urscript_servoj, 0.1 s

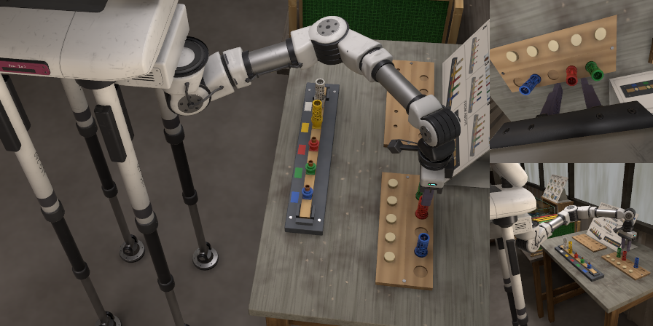R joints -24 103 90 76 77 93 126, 820 -153 980, 0 0 -100, -2 100 0, 36. Torso joints 618. Base. Camera 683 -1177 2352, -16 60 -78, 98 18 -7
servoj([-0.4210, 1.7966, 1.5748, 1.3346, 1.3490, 1.6197, 2.2024])
rq_move(171)
set_torso([0.618])
set_base([0.000, 0.000, 0.0000])

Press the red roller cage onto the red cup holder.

servoj([-0.4233, 1.7885, 1.5803, 1.3382, 1.3554, 1.6117, 2.2027])
